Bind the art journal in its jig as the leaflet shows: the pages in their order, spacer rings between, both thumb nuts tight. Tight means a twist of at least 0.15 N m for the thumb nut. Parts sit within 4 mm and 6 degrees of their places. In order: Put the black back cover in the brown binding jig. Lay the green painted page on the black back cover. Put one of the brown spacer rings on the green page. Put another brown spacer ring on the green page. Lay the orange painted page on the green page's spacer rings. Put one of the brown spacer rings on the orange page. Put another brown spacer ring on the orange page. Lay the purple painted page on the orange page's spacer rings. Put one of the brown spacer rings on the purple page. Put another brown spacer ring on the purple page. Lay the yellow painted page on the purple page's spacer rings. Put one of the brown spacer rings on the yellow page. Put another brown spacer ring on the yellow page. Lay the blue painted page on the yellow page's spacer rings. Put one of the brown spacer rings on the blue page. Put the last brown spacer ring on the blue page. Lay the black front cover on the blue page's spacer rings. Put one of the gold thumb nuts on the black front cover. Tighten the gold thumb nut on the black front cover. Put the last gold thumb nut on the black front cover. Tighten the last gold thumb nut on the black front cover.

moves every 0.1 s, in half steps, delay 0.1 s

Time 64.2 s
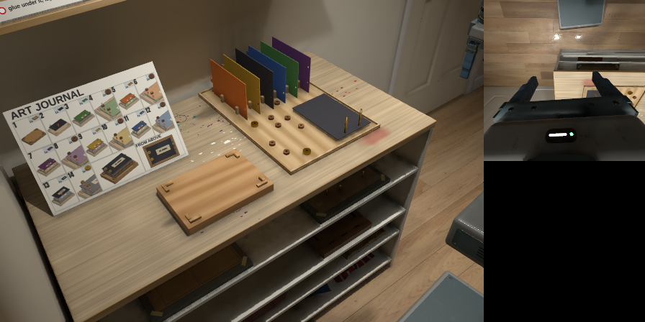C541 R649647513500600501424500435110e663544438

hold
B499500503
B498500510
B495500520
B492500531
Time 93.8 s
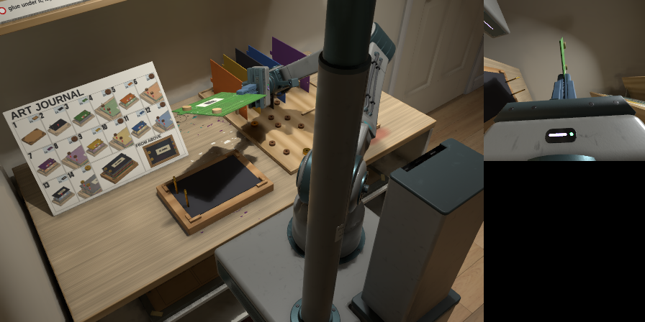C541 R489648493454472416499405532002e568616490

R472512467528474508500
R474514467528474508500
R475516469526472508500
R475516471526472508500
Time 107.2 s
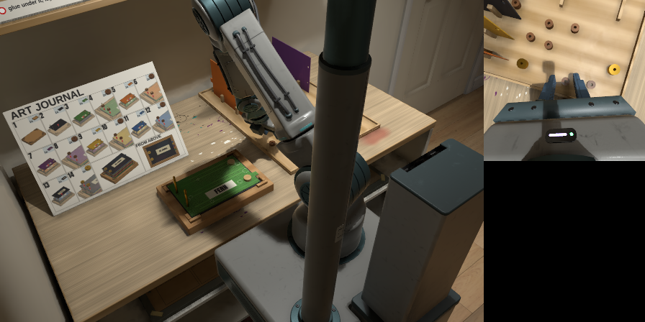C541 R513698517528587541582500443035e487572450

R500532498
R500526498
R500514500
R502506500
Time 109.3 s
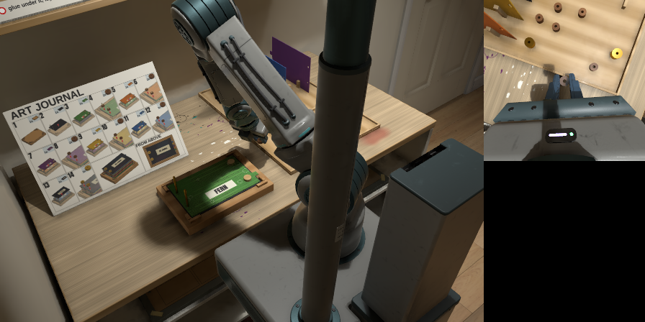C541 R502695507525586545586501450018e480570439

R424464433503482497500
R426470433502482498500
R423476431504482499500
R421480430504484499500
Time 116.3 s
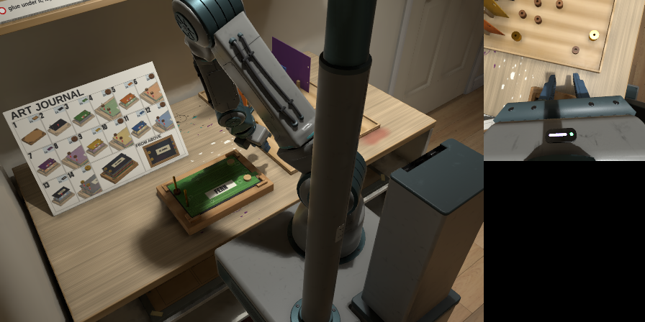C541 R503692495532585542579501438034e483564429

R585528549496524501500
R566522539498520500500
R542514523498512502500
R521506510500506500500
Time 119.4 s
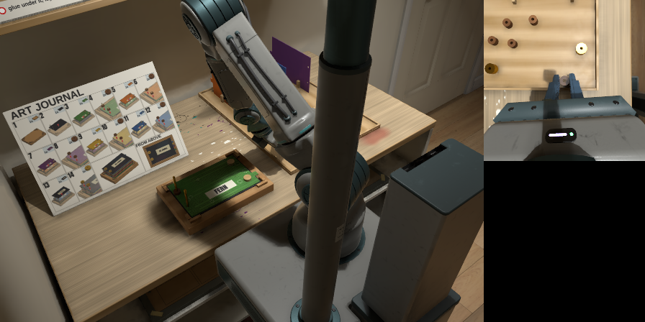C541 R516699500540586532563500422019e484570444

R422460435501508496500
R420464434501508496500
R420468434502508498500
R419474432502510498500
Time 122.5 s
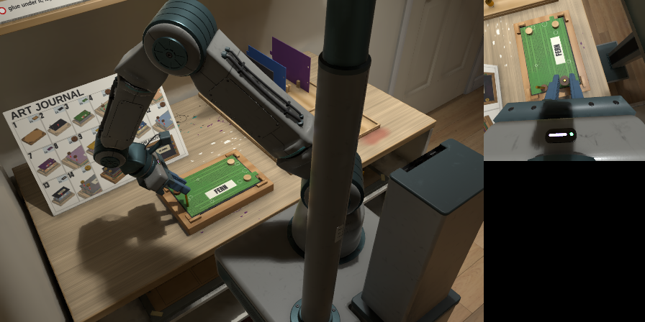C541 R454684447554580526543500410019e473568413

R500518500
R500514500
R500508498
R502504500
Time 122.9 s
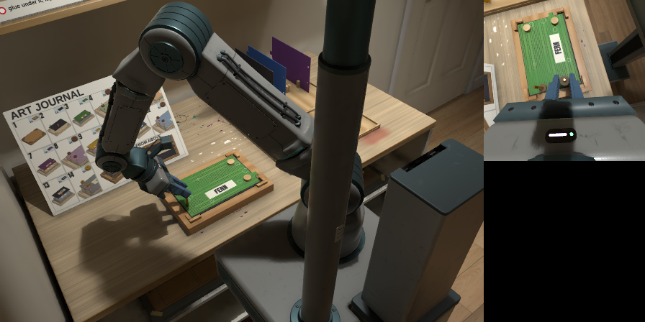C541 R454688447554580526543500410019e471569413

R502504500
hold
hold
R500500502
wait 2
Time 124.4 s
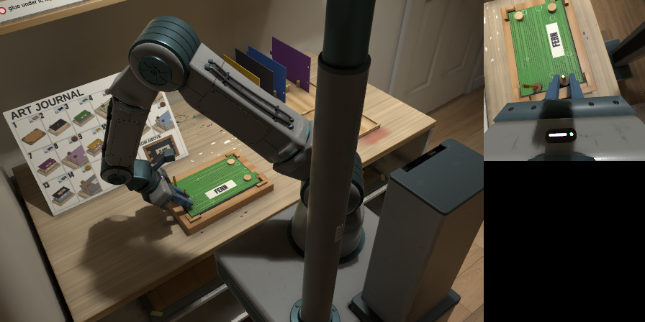C541 R454698447554580526543500410019e465576415

hold
R500500500
hold
hold
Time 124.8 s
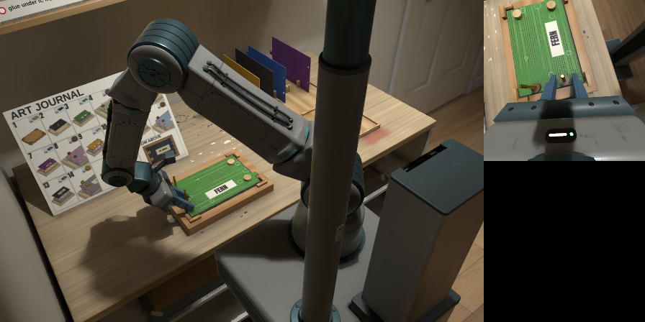C541 R454698447554580526543500410030e464576415

hold
R500490500
R500478500
R500454500
R502434502500502502500
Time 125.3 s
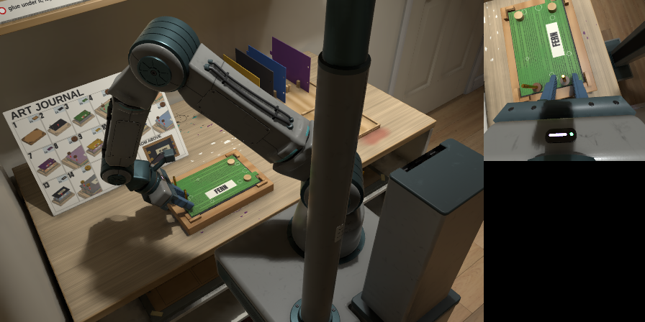C541 R454696447554580526543500410030e466575414

R506424507501504506500
R510428516502504510500
R515450529504508518500
R519474541508512525503
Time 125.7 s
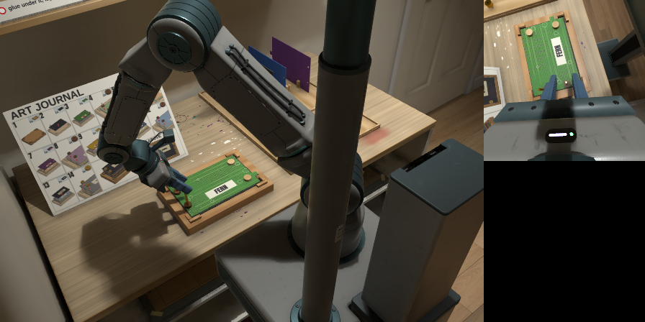C541 R455682449551582525541503409030e476565414

R525494550508514529500e546470504
R528504553509516533496e542474505
R527508556510516535500
R527506557510516535500
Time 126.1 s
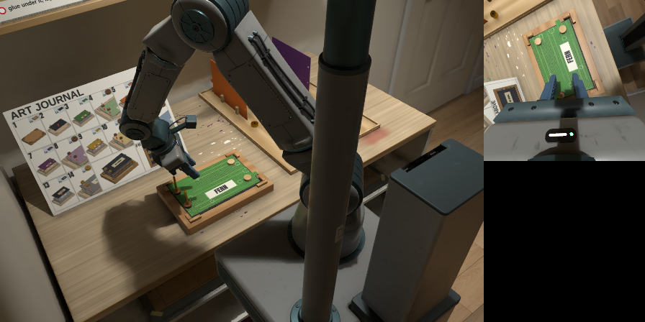C541 R460679459536590526530515406029e486558415

R527506557510516535500
R527506556510516535500
R527506556510516535500
R529504557510516535500
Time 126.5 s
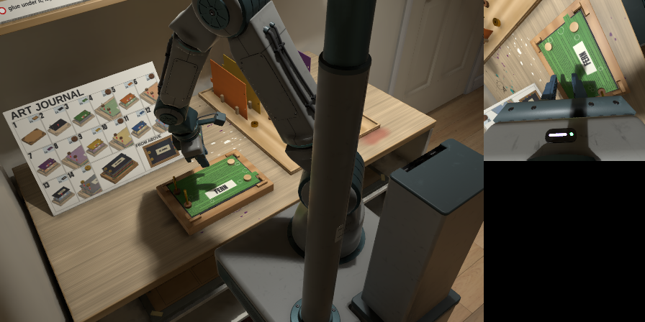C541 R466681471515594529513528405029e494554418

R530504559510516535500
R527504557510516535500
R527504557510516535500
R527502557510516535500
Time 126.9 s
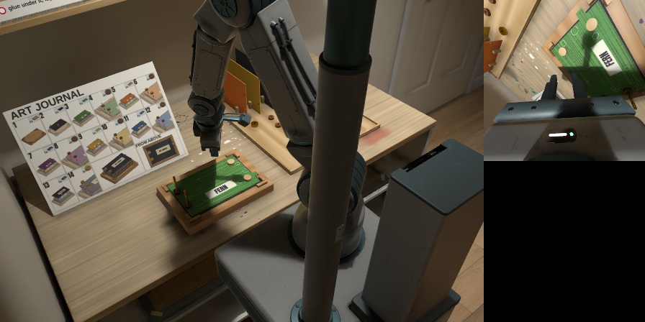C541 R472682483495593535493535407029e499553422

R530502559510516535500
R528502559510516535500
R529504557510516535500
R527502557510516537500
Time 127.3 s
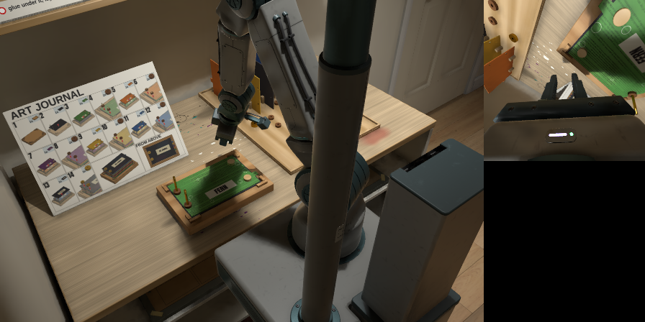C541 R478682496477587544473537411029e503553431

R530500559510516537500
R530500559510516535500
R530500559510516535500
R530500559510516535500
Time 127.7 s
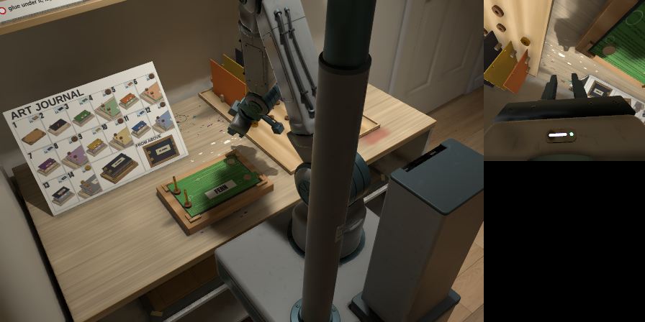C541 R484682508461575553453534418029e507557444

R532500559510516535500
R532500560510516535500
R532500559510516535500
R532500559510516535500
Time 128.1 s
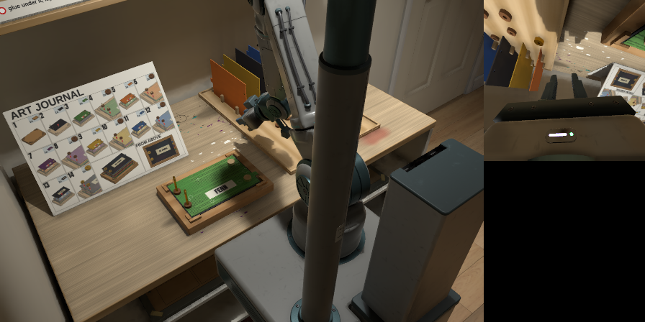C541 R491682521451560563436525427029e511564457

R533498558510516535500
R533498558510516535500
R527502556509516533500
R518508553509514531500
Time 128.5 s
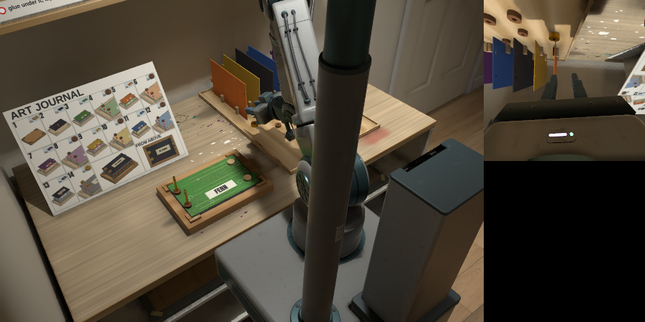C541 R498682533446542573424512437029e517573470

R501514543507510523500
R489518531505508515500
R483516516
R485512507
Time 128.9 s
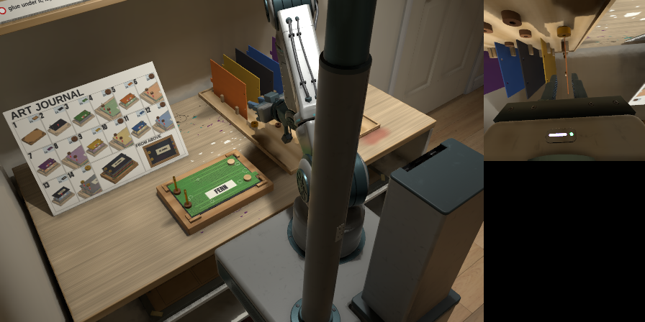C541 R499685543446528579418501443029e520583479

R492506502500500500500
hold
hold
hold
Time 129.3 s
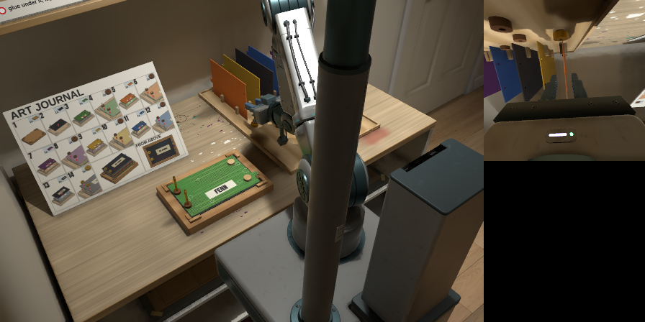C541 R497687544446528580417500444029e519585480

hold
R492504508
R484508518
R476510530
R473512537
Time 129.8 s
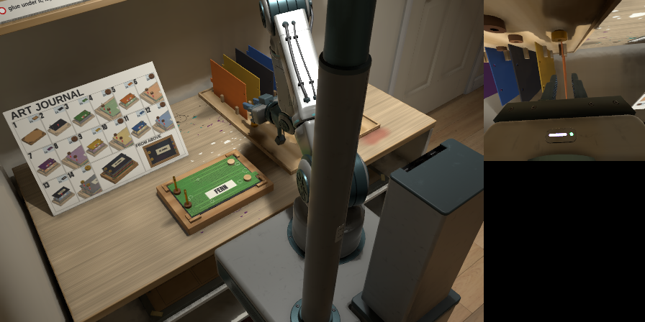C541 R495688546446528580417500444029e518586480

R476512532
R485508524
R492502512
hold
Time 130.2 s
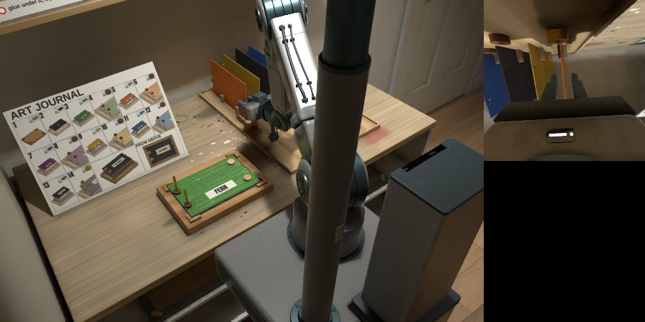C541 R490690553446528580417500444029e516589482

R500500500
R502500500500500500472
hold
hold
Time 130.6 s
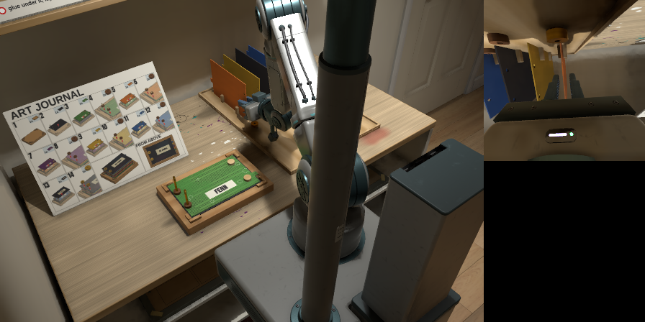C541 R490690553446528580417500444020e516589482

hold
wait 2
R500494500
R500486500
R500466500
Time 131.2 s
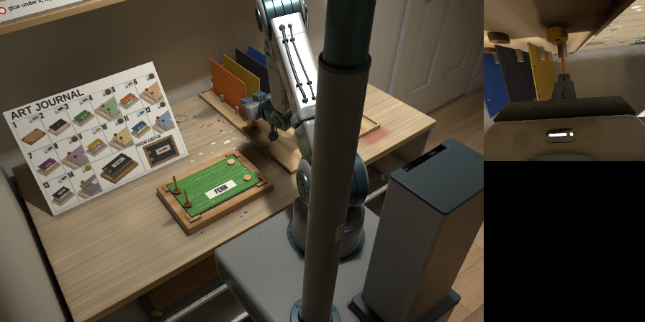C541 R490689553446528579417500444002e516589482

R498446498
R493426497498500498500
R487420495493500495500
R477428487485502489500
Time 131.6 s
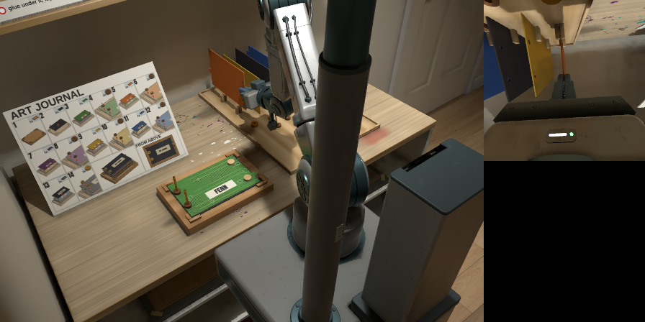C541 R489677552446529579417500444002e517580476

R467442481480504484500
R459454474477504479500
R458462468474506475500
R458464466474508473500
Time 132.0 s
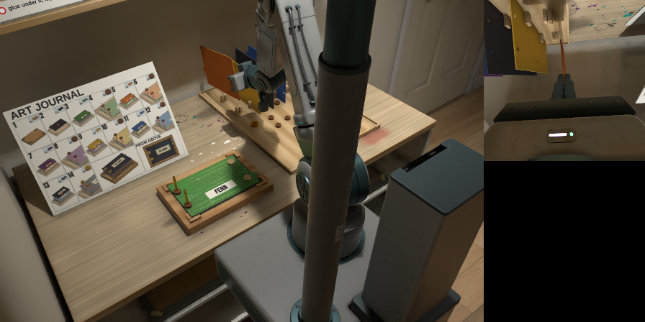C541 R482665548454548574416503446002e516564459

R459466464474508473500
R461466462475508471500
R464466459477508470500
R466468456479510470500
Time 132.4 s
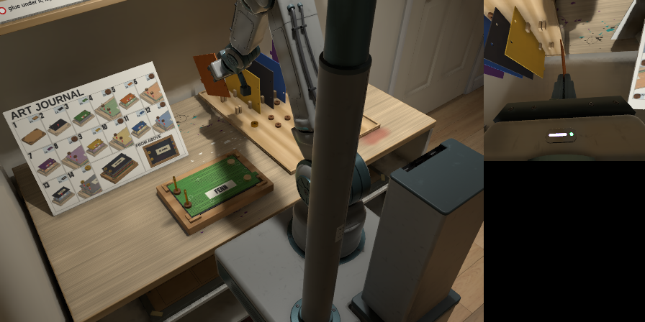C541 R474658540470569566414510450002e513556444

R468472456478512468500
R470482456480512467500e457500464
R473490453484512467500e457506475
R477500452486512466500
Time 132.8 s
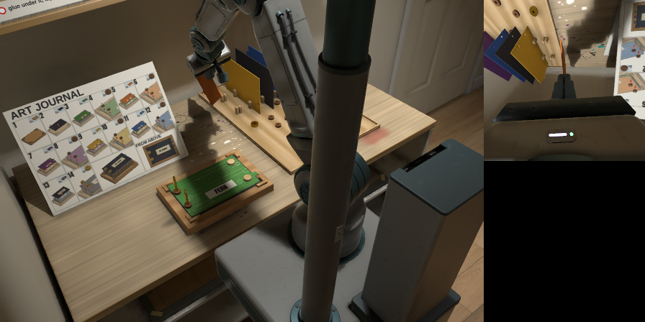C541 R467653531489582556414521454002e505554434

R476508448488512464500
R478514448490514463500
R478516446492514463500
R481516443494512464500
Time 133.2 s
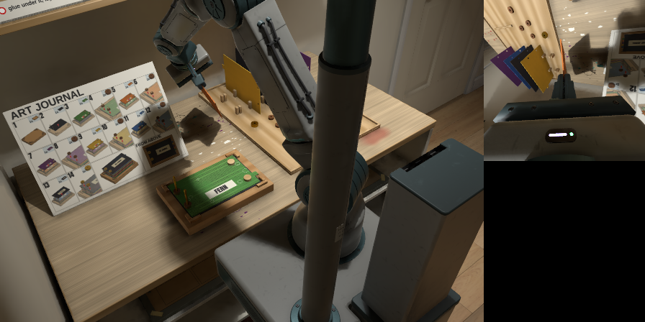C541 R462654519520586547418541460002e495557431

R483516440494512464500
R483516440496514464500
R482516438498514464500
R486516436502512463500
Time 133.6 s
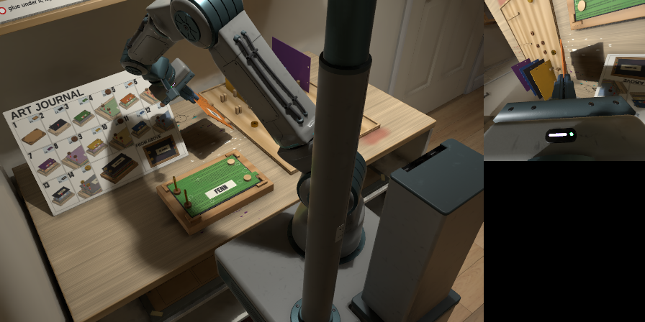C541 R458658506546579541428560466002e482563428

R487516433502512463500
R487520431504512462500
R486526429506512462500
R490532426508510463500
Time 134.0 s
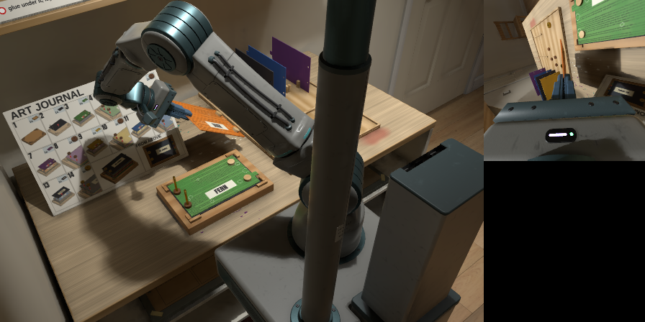C541 R455662492569562537444578473002e469573423

R489538425508510463500
R491542422511510465500
R490544420513510464500
R494544417513508464500
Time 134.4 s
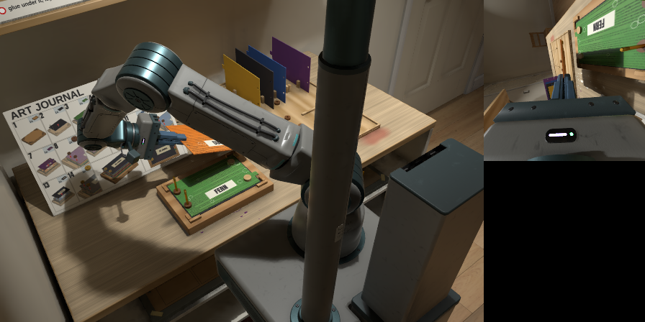C541 R452670475585539535465592482002e457587416

R494544419515508466500
R494538428514506470500
R496532437511506475500
R499522457508504482500
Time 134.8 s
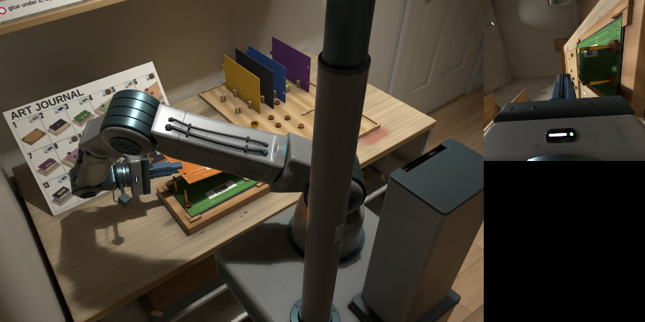C541 R451679459593514533488599493002e447604408

R499514476504502491500
hold
R502500498
hold
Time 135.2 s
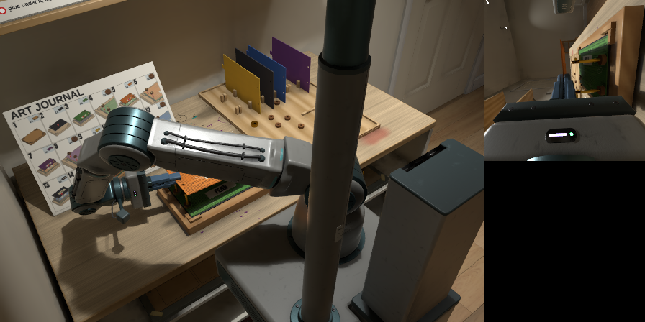C541 R451681454594507532494600496002e444611405

hold
R500500500502500498500
hold
hold
hold
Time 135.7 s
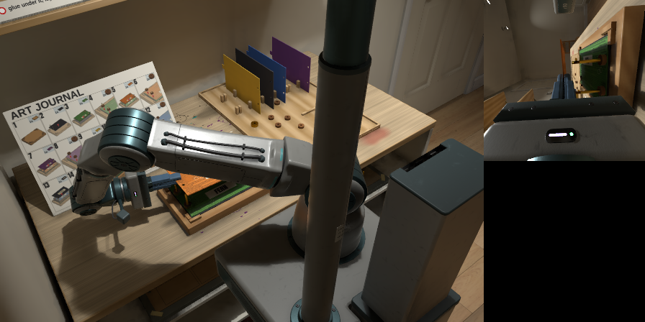C541 R451682454595506532494600496002e444612405

R500504502
R500510502
R502516500
R502518500
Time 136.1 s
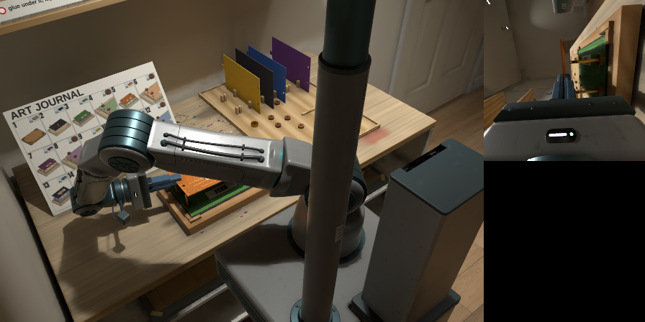C541 R451683454595507532494600496002e444612405

R502520500498500502500
R500520502
R500520500500500500500
R500522500
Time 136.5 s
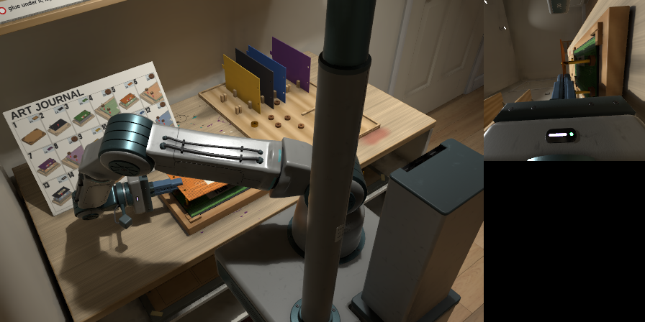C541 R451687454595508532493600496002e443615406

R500518500
R500510502
R500510502
hold
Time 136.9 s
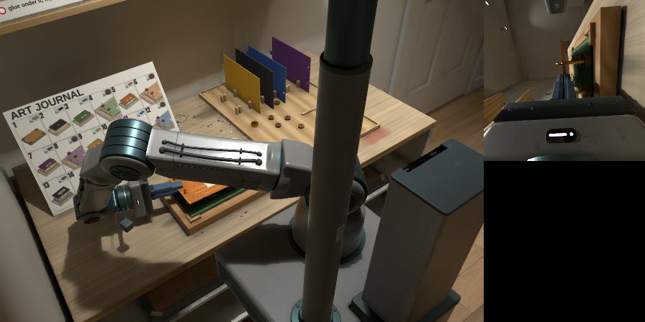C541 R451689454595506532494600497002e443618406

hold
R500500500
hold
R500508500
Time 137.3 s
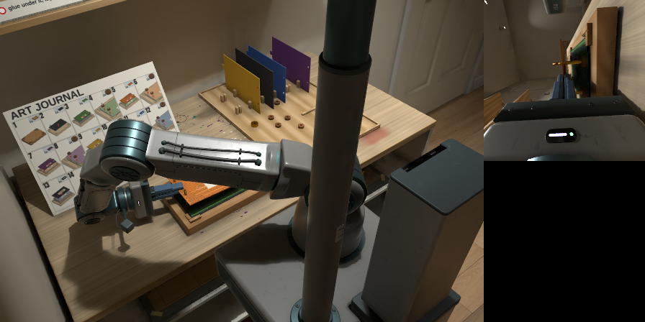C541 R451691454595507532494600496002e443618406

R500516500
R500520500
R500518500
R500512500
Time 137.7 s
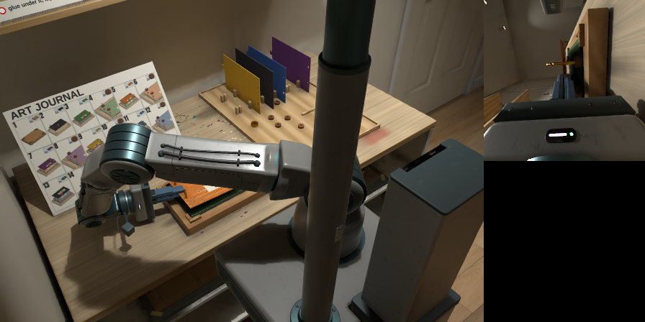C541 R451694454595507532494600496002e442621406

hold
hold
hold
R500500502500500500520
hold
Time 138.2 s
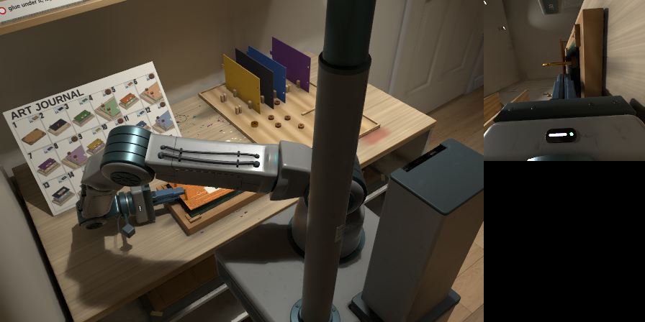C541 R451695454595507532494600496002e442622406

hold
hold
R495500497
R488500494
R475500491
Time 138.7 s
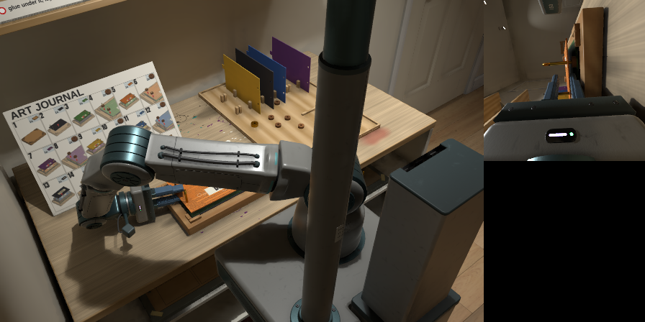C541 R450695454595507532494600496022e442622407

R460500486
R458498485
R469500489
R485496495
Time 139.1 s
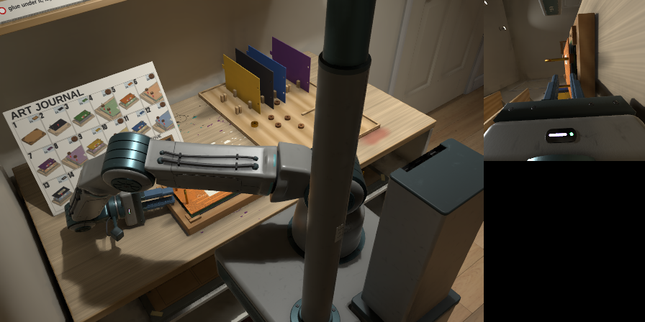C541 R443695451595507532494600496022e441626406

R500492500498500502500
R515478503497502503500
R528460506493502506500
R541442511490500510500
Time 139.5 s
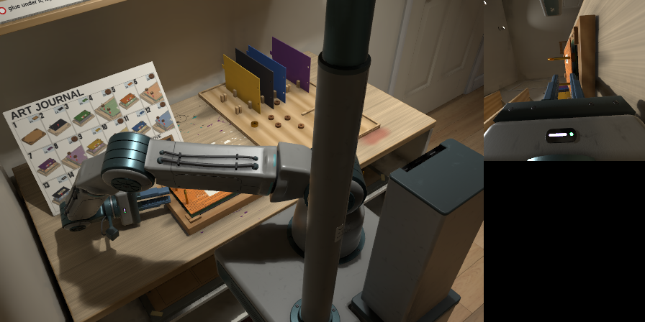C541 R442693451595509531493600495022e442624406

R552428513489500513500
R561424517487502513513
R566430522483502516500
R574446529482502518500
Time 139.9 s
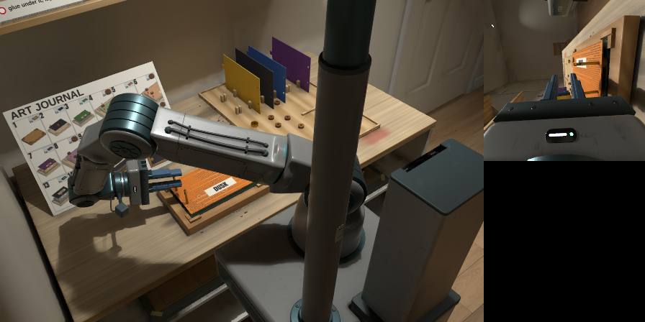C541 R453679454594519530484598487035e448602407

R583466533480502521500
R588490538477502524500
R589510542477504524500
R589522548477504524500
